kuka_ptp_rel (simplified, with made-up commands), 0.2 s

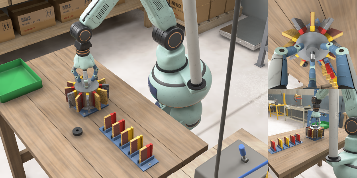R joints -17 10 112 -4 49 -125, 392 120 135, -1 0 -100, -80 59 1, 53, tips 0 -34 146, 29 17 146, -30 17 146. Torso joints 203. Base. Camera 528 1509 1120, -20 -78 -60, -97 25 0

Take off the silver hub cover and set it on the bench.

PTP_REL {A1 -0.04, A2 -0.04, A3 0.15, A4 -0.01, A5 -0.12, A6 0.05}
GRIP(32.6)
SET_thumb({thumb_x 0.0, thumb_y 11.9, thumb_z 0.1})
SET_index({index_x -9.1, index_y -6.0, index_z 0.1})
SET_middle({middle_x 10.6, middle_y -5.7, middle_z 0.2})
